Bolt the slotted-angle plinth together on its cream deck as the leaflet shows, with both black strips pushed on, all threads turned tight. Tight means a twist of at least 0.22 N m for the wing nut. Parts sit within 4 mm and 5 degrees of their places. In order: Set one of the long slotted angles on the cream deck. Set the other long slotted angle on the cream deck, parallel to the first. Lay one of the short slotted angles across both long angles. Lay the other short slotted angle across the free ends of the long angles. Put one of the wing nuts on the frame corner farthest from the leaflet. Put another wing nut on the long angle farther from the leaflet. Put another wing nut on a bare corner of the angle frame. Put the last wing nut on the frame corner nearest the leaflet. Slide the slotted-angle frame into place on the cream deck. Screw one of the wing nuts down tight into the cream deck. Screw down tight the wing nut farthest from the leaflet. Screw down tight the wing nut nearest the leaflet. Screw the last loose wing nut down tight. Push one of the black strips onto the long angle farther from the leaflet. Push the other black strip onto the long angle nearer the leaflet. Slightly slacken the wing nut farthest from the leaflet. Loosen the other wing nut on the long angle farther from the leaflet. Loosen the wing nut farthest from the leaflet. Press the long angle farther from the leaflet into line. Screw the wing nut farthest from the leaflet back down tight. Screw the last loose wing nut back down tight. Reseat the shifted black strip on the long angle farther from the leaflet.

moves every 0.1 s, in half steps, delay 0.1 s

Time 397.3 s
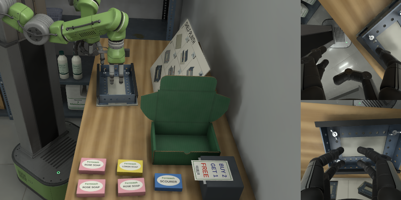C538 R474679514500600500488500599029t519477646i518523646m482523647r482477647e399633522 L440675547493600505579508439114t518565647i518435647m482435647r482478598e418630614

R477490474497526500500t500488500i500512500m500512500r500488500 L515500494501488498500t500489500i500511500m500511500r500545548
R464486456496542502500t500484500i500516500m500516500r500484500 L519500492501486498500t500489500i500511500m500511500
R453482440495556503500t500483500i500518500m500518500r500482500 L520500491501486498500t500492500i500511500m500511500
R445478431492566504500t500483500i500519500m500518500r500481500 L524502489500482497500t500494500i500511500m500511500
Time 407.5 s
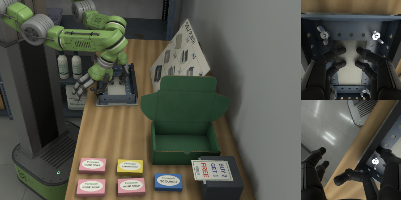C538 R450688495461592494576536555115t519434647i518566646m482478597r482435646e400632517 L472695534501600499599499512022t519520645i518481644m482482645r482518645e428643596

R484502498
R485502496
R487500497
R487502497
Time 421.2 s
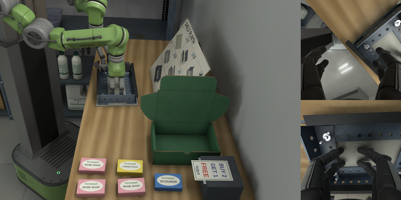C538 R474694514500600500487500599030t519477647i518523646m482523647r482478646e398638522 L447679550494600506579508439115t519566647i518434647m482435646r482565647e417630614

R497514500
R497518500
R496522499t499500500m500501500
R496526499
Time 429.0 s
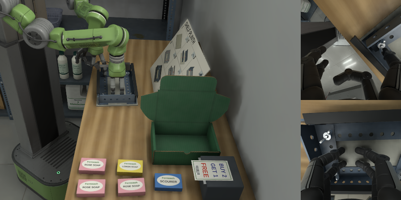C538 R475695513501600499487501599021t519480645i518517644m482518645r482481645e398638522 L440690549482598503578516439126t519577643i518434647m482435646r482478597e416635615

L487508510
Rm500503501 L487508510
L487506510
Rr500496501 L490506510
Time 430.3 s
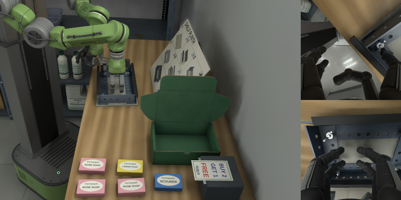C538 R475688514500600500487500599028t519478647i518522646m482521646r482478646e398637523 L441689548481598504577517439119t518570646i518434647m482435646r482478597e417635615

R496446502i500501500r500499500 L502466497
R499470502m500501500 L500454500
L502444501
L500448500
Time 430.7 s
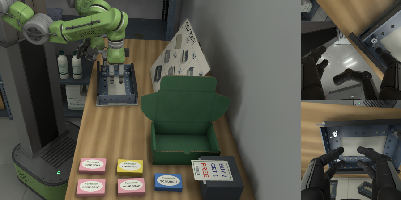C538 R474679514500600500487500599029t519477647i518523647m482523647r482477647e399633522 L442681547481598504577517439115t518566647i518434647m482435646r482478597e418632612

L500462500
L497478500
L497492500
hold
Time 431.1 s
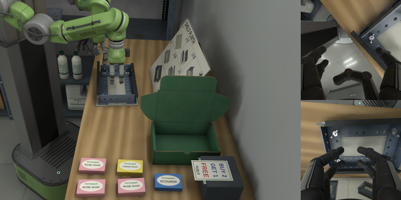C538 R474679514500600500487500599029t519477647i518523647m482523647r482477646e399633522 L442674547481598504577518439115t518565647i518434647m482435646r482478597e418627611

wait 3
L497500500
L496500502
hold
hold
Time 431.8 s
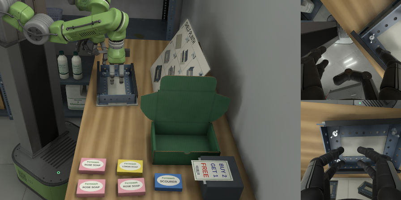C538 R474679514500600500487500599029t519477647i518523647m482523647r482477646e399633522 L442674547481598504577518439115t518565647i518434647m482435646r482478597e418627611

L497498500
hold
R496498492t500495500i500505500m500505500r500495500 L498500499500498500500t500495500i500505500m500505500r500525539
R489494476 L501500496500494497500t500490500i500510500m500511500r500544550
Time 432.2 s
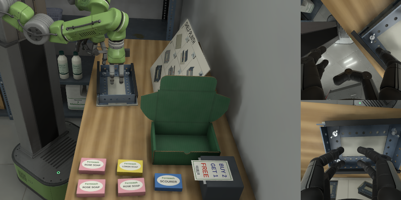C538 R474679513500600500487500599029t519477647i518523647m482523647r482477646e399633522 L442674547481598504577518439115t518565647i518435647m482435646r482479598e418627611

R482488452 L502498491501490496500t500489500i500512500m500512500r500542541
R474482430 L503498490502488497500t500492500i500512500m500512500
R470476412e493496487 L503500490502488497500t500494500i500512500m500512500e505496491
R466476401e495502483 L504500488501486496500t500493500i500512500m500512500e505496491
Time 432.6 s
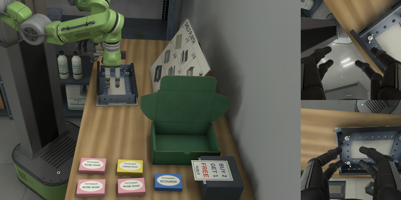C538 R470676502500600500487500599039t519472647i518528647m482528647r482472647e397632519 L443674546482598504582517445089t518553647i518448647m482449646r482520646e419628610

R464474397e499504482 L505498484502482494500t500489500i500512500m500512500e505498491
R464474397 L508498481502478494500t500487500i500512500m500512500e508500486
R468482405 L508498481502476494500t500488500i500512500m500512500
R472498419 L509500482501476493500t500488500i500512500m500512500
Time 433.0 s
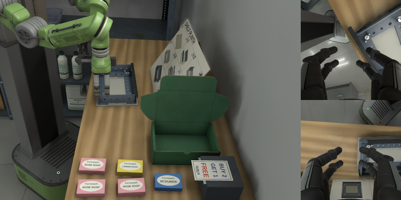C538 R463671480501600500487500599039t519472647i518528647m482528647r482472647e396632512 L445674542485599503589514457062t518540647i518463647m482463646r482522647e420627608

R479514443 L509500482501476493500t500488500i500512500m500512500
R488526470 L509498479501476493500t500487500i500506500m500505500
R495526491 L510498477501474493500t500494500i500505500m500505500
R497514500 L512498479501472493500i500501500m500501500
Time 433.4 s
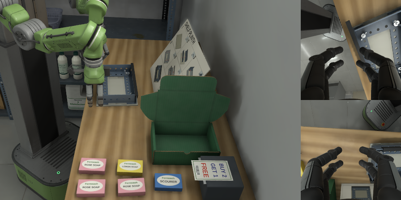C538 R459675470500600501487499599039t519472647i518528647m482528647r482472647e396632508 L447674537490599502596510474035t518525647i518474647m482474647r482522647e422629605

L511498480501472493500t500496498i500508498m500507498r500494498
L509498479501474493500t500497500i500502500m500501500r500501500
R499498502 L509502482501476493500t500497499i500503499m500503499r500497499
L508506483499480494500t500494498i500507498m500507498r500493498
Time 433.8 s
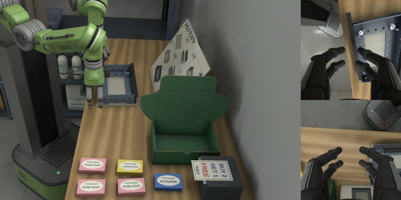C538 R459676470500600500487500599039t519472647i518528647m482528647r482472647e395633508 L450673532495600501600505494027t518522646i518479646m482478646r482520646e423631601

L507510485498482496500t500500501i500499501m500500501r500502501
L507510485498482496500t500502501i500498501r500504501
L507510488498484496500
L503510492500488497500
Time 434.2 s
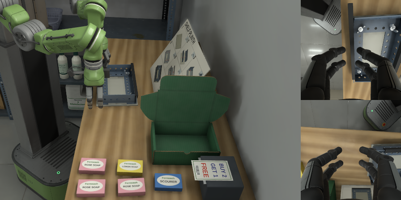C538 R459676470500600500487500599039t519472647i518528647m482528647r482472647e395633508 L452676529498600500600502506025t518521647i518480646m482480646r482519646e424633598

L501512496500492497500
L500514497
L500514500500498500500
L499514502500498500500
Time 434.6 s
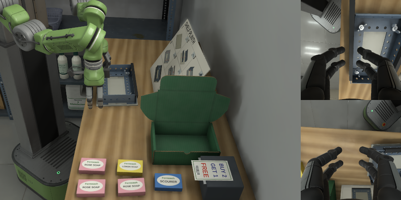C538 R459676470500600500487500599039t519472647i518528647m482528647r482472647e395633508 L453679527500600500599500513027t518522647i518479646m482479647r482522646e425635597

L499512502
L499506502
hold
hold
hold
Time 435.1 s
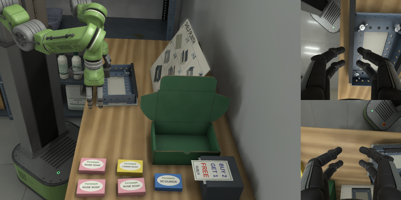C538 R459676470500600500487500599039t519472647i518528647m482528647r482472647e395633508 L453681527500600500599500514027t518522647i518478646m482479647r482522646e425636597

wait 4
L499508504t500495500i500505500m500505500r500495500
L499518504
L500524503t500495500m500505500r500495500
L499524502t500495500i500505500m500506500r500495500
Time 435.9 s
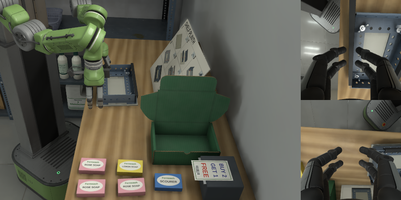C538 R459676470500600500487500599039t519472647i518528647m482528647r482472647e395633508 L453683528499600500599501514019t518518647i518482646m482482647r482518647e424637597

L499520502t500495500i500504500m500505500r500495500
L499512502t500495500i500505500m500506500r500495500
Lt500495500i500505500m500506500r500495500
Lt500500499i500502500m500501500r500498500
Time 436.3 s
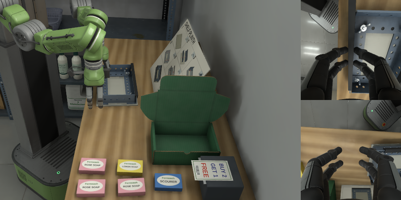C538 R459676470500600500487500599039t519472647i518528647m482528647r482472647e395633508 L453687528500600500599500514010t518513647i518487647m482487647r482513647e424638598

Lt500489495i500514493m500516492r500485493
Lt500479489i500529484m500530482r500471483
Lt500472484i500538475m500539473r500462474
Li500535477m500536475r500464476
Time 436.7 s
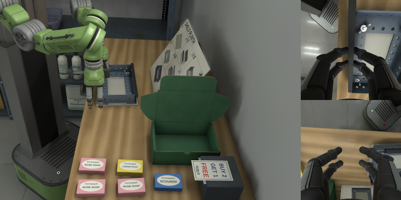C538 R459676470500600500487500599039t519472647i518528647m482528647r482472647e395633508 L453687528500600500599500514003t518510646i518490645m482491645r482510645e424639598

L499498502m500536477r500465477
L499494502
L499488502
L498484499
L499482494
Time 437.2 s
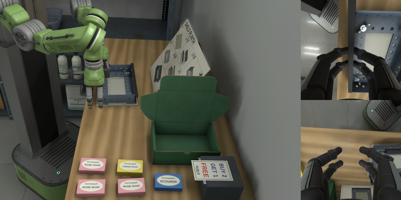C538 R459676470500600500487500599039t519472647i518528647m482528647r482472647e395633508 L453686528500600500599500513003t518509645i518490645m482491645r482509645e424638598

L501486486
L502492478
L502496478
L501498480
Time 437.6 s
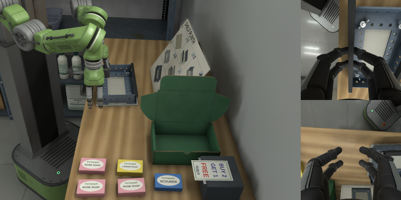C538 R459676470500600500487500599039t519472647i518528647m482528647r482472647e395633508 L453683525500600500599500513003t518509645i518490645m482491645r482510645e425637595

L500500487498500499500
L500504497
L499506502
L499508502
